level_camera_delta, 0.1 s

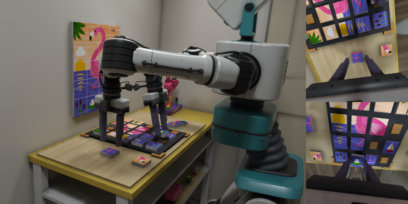R 57 384 1075, 21 97 -12, 52 0 85, 48. L -135 391 956, 0 100 0, 84 0 -54, 64. Base. Camera 455, 1 24 97, 100 -6 0

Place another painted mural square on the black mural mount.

R503511493500494500497 L498511495500496500500
